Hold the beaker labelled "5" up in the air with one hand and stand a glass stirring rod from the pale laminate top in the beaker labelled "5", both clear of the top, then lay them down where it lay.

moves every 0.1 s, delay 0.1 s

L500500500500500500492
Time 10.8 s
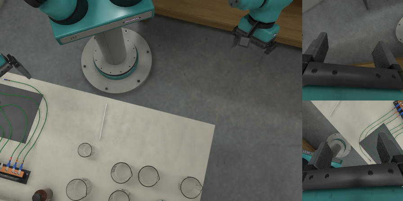C577 R406673302530590470428501431094 L574683331497589454432532566094

R505503497500498498500 L496503494501499501500
R511509490500496495500 L488508483501498503490
R518515483500494491500 L480514472502497504500
R523518480499493488500 L476518465503496505492
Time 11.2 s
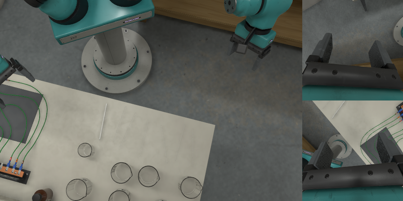C577 R409675300536589471431505428094 L570685326495589455430529565078

R526521477498493487500 L474520461503495505500
R527523475497493487500 L473520460503495505492
R526523474495494488500 L473520461503495505500
R526523474494496489500 L474521462502494505492
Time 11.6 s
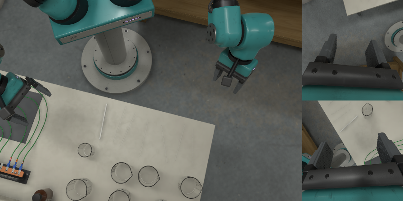C577 R421685289555579473441515421094 L559694309491591460423520561062

R526523475494497489500 L474521463502493505500
R526524474493498490500 L474523462502493504492
R526524474493500491500 L474524462502494504500
R525524475492501492500 L476524462501494504492
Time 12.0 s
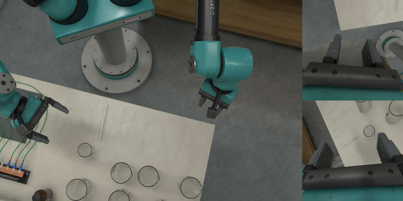C577 R432695278568567469446515417094 L547703293489592463416512554046

R525525475492502494500 L476525463501493503500
R524526475493503495500 L476526464501493503494
R524528476493503497500 L477528465500493504500
R523528476493503498500 L477530465499493503500
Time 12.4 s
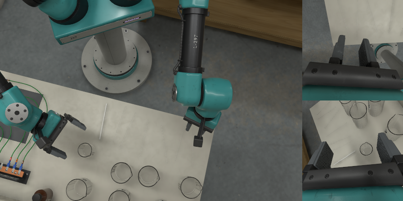C577 R443707266572557459445511417094 L536715276488592463411506545032

R523528477494503499500 L479532466499493503500
R522530478494504499500 L479534468500493503500
R522531480495504500500 L482536471499494503500
R520532480496503501500 L483540473498495502500
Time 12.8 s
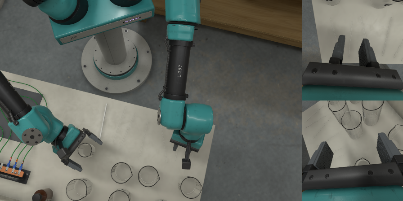C577 R453720256570552451441504420094 L527729262487592462406502535032

R517529484497502501500 L489538480499496501500
R512525489 L493532488499498501500
R507516494499501500500 L498520495
L499509499
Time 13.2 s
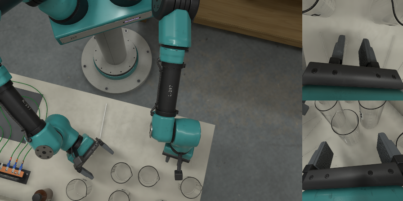C577 R459732250568551447438500421094 L522745254487591460405500530032

R500500500 L500501500
hold
L500500500500500500497
R505501501 L503503501
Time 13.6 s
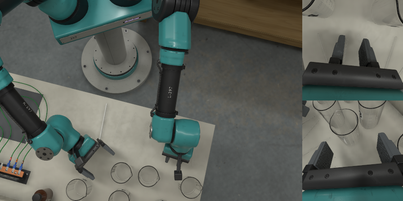C577 R460732250568551446438500422094 L522745254487591460405500530029

R513503502 L508508504500500500497
R519507500 L509514503
R521513496 L505518500500501500497
R520517492 L502519498
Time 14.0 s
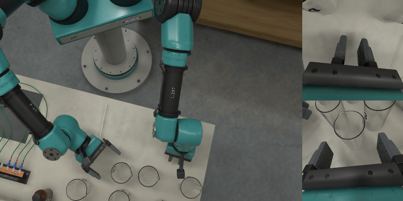C577 R467735249567551446438500422094 L525751255487591460405500531023

R518516490 L500516498
R516514489 L500513498
R515513489 L500511498
R513511491 L500509499
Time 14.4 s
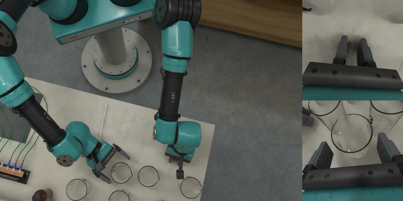C577 R473741245568551447438500422094 L525757254487591460405500531023

R509507493 L499508500
R505504496
R502502498 L499509500
hold
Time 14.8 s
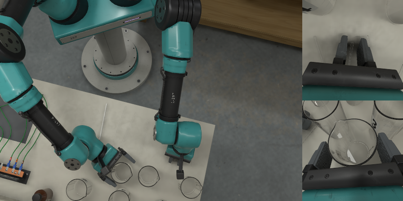C577 R477744243568551446438500422094 L525757254487591460405500531023

hold
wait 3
R499500499
hold
R500501499
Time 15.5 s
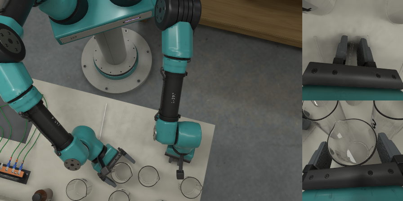C577 R477744243568551446438500422094 L525757254487591460405500531023

hold
hold
R500500500500500500486 L499506499500500499495
R500500500500500500468 L499504499500500499477
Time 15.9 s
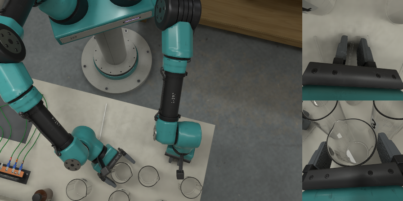C577 R477744242568551446438500422094 L525757254487591460405500531023

L500503499
hold
hold
L500503500500500500500
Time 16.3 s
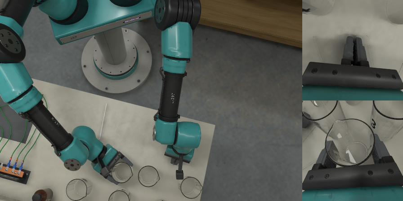C577 R477744242568551446438500422069 L525757254487591460405500531005

hold
R500498500 L500502500
R500490500500500500490 L500495501
R500480500 L500485502500500501500
R500471500 L498469502500499504500
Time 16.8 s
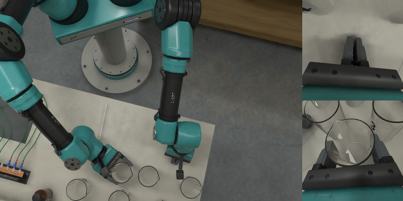C577 R477741242568551447438500422069 L525755254487591460405500531005

R500465500 L496458502500498506500
R500462501500499500500 L494451500499498510500
R500459501500498500500 L491450498498498514500
R500458502500496500500 L489451497497499516500
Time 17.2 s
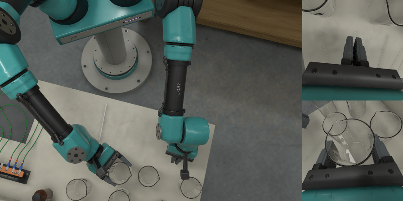C577 R477724243569551448440500420069 L522734254475587458405486528005

R499458505500494500500 L487452496496500518500
R496465510500489500500 L486455495496501519500
R494475515500483500500 L486459495495502518500
R492487517500481500500 L487464495494503518500
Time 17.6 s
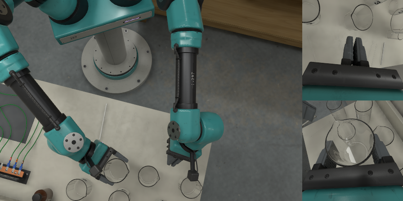C577 R475710246575551457450500413069 L517716252456577454411466530005

R492494519500481500500 L487466495493504518500
R493499516500484500500 L486468494492504518500
R495500512500488499500 L486469494492505517500
R498500507 L486470494492505517500
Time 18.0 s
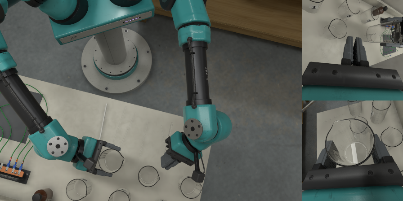C577 R472707253583551477474500404069 L511701250435557449424448539005

R499500502500498500500 L486472494491505517500
L486473495490505516500
L485474495490505516500
L485474495490505516500
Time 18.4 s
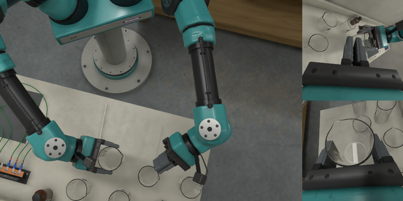C577 R472707255584551480477500403069 L505689248421533449441438552005

L485475494489505515500
L484475494488505515500
L483476495488505515500
L483477495488505515500
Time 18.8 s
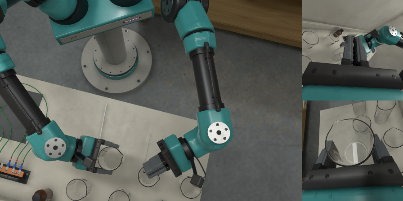C577 R472707254584551480477500403069 L498677245413505452460436566005

L482478495488504514500
L480479494488504514500
L478479494487504514500
L474481493487503513500
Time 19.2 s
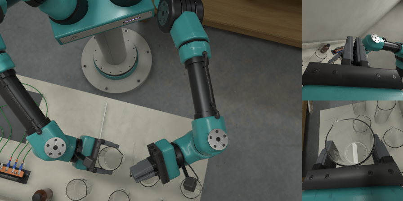C577 R472707254584551480477500403069 L490667243411479459477443579005

L470482494487502512500
L471489495491501509500
L477495496495500505500
L487498497
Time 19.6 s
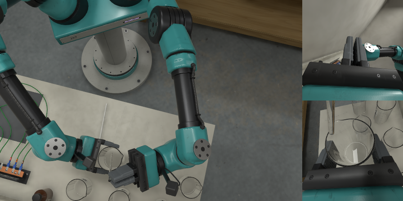C577 R472707255584551480477500403069 L478660241415459466487454588005

L496500499499500500500
hold
hold
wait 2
L499501499
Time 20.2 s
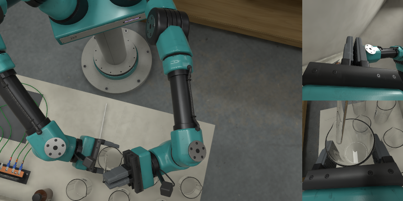C577 R472707255584551480477500403069 L476660240416458466487455588005

hold
hold
hold
L501509501
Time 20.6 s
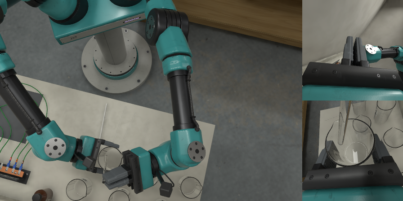C577 R472707255584551480477500403069 L475660240416458466487455588005

L502520502
L503528502
L502532503
L501534504
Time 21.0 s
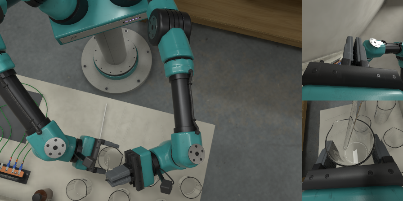C577 R472707255584551480477500403069 L476669241416458466487455588005

L500531505
L499528505500501500500
L499525504
L500519503
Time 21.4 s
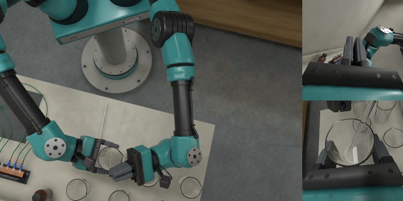C577 R472707255584551480477500403069 L476683243416458467487455588005

L500513502
hold
hold
L500500500
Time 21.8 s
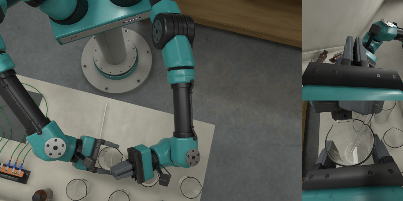C577 R472707255584551480477500403069 L476687243415458467487455588005

hold
L500500500500500500532
hold
hold
hold
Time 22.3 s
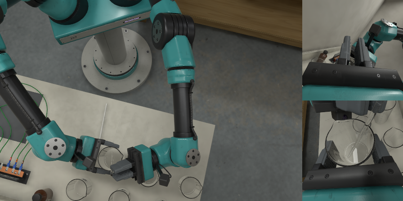C577 R472707255584551480477500403069 L476687243415458467487455588018

hold
hold
L502500501
L513497505500500499500
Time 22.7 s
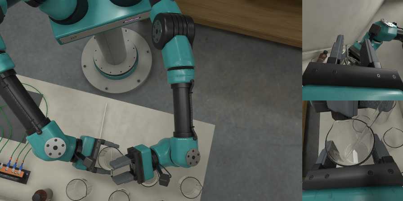C577 R472707255584551480477500403069 L476687243415458467487455588037

L526494510500500498515
L536491515501500494500
R500500500500501500500 L541492517502500490530
R502500495500505500500 L542491516502500486500
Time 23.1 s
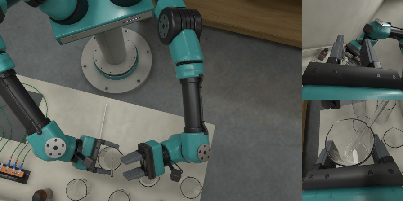C577 R472707254584551480477500403069 L488685249413464466484455588037

R505500489500510500500 L536493514502500484540
R507501485500514500500 L526494511502500486540
R508503483500517500500 L516497506502500489540
R507510483500518500500 L507499502501500494536
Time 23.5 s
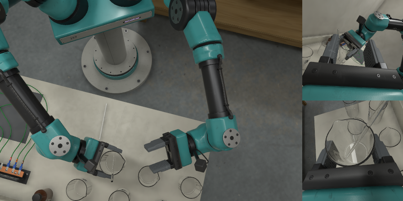C577 R474707250580551469464500407069 L502682254408482465476457587058

R506518484500517500500 L502498501
R505531488500514500500
R503541492500510500500
R501544496500506500500
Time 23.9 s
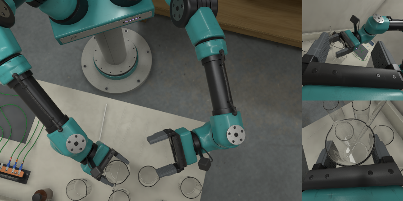C577 R476715244571551451443500418069 L503682255407487465474457586094

R501539499 L500500500
R500533499500501500500
R500530500
R499526500
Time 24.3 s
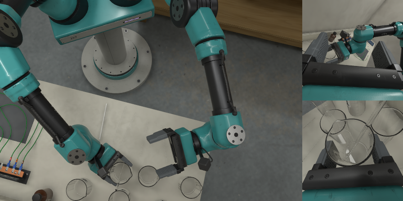C577 R477733242568551447438500421069 L503682254407487465474457586094

R499522500
R499517500
R500511500
R500506500
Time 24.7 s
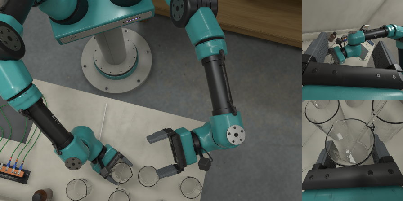C577 R477743242568551447438500422069 L503682254407487465474457586094

hold
hold
hold
R500500500500500500525
hold
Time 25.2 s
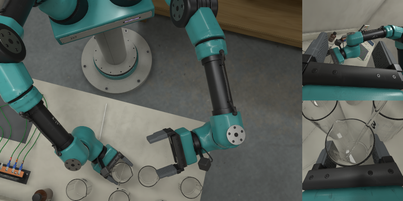C577 R477744242568551447438500421069 L503682254407487465474457586094

hold
hold
hold
hold
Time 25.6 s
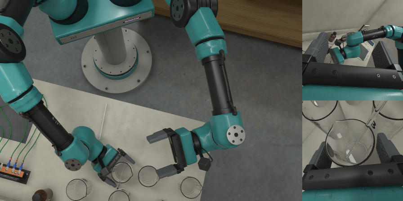C577 R477744242568551447438500421094 L503682254407487465474457586094

R496497503
R490491508
R482483514
R477474518
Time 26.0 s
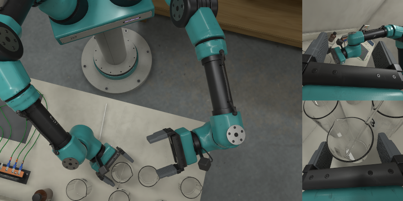C577 R475742244568551447438500421094 L503682254407487465474457586094

R475467520
R476463519
R480465516
R486471512
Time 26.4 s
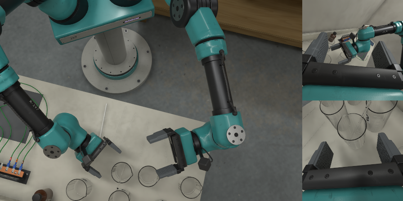C577 R464729252568551447438500422094 L503682254407487465474457586094

R492481507
R496492503
hold
R500500500
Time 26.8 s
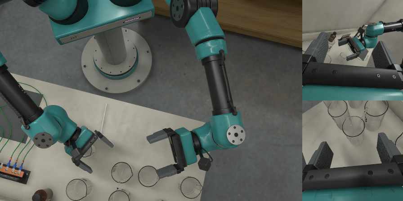C577 R460720256568551447438500421094 L503682254407487465474457586094

hold
hold
hold
hold
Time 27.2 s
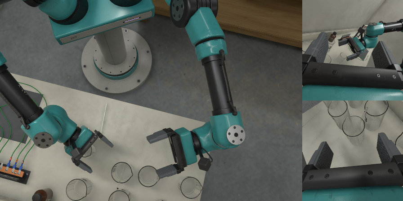C577 R460720256568551447438500421094 L503682254407487465474457586094

hold
hold
hold
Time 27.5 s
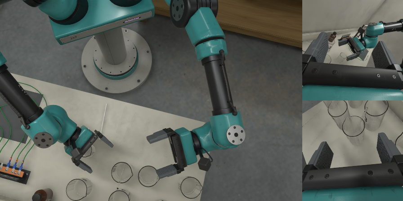C577 R460720256568551447438500421094 L503682254407487465474457586094

hold
hold
hold
hold
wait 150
done
